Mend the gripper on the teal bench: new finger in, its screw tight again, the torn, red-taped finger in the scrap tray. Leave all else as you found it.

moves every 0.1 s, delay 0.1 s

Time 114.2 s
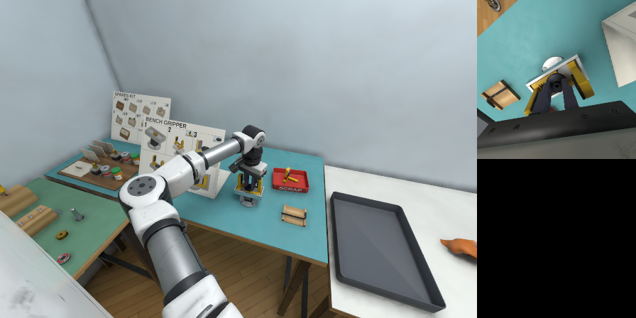C538 R514635377500600500419500558021e455577309

R500500500500472500500
R500500500500453500500
R500500500500444500500
R500499500501442500500
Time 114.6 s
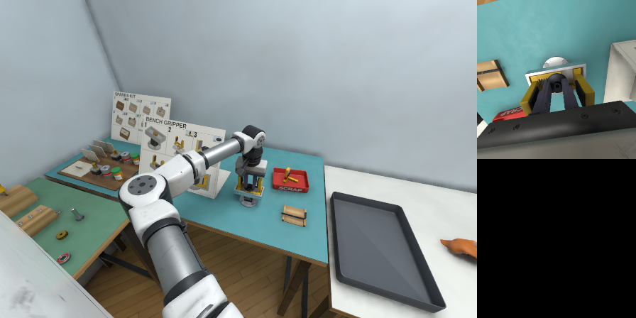C538 R514635377500600500400500506021e455576310

R500500500501441500500
R500500500500441500500
R499500500500442500500
R500500500500442500500
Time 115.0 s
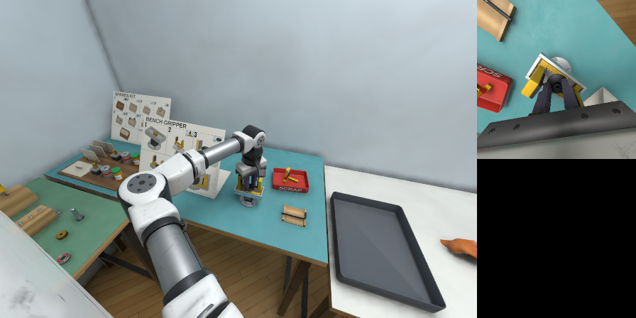C538 R514635377500600500428500431021e455574309

R500500500501441500500
R500500500501441500500
R500500500500442500500
R500500500500442499500
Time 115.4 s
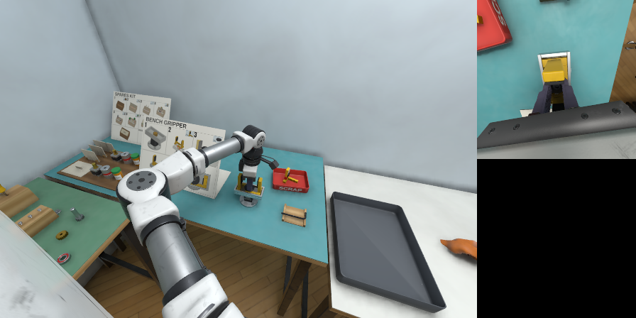C538 R514635377500600500503500400021e455573309

R500500500500441500500
R499500500500441500500
R500500500501442500500
R500500500501442500500
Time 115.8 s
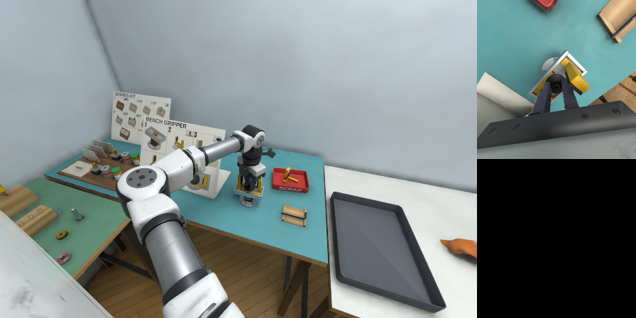C538 R514635377501600500576500435021e455571309

R500500500500442500500
R500500500500441500500
R500500500500441500500
R500499500500441500500
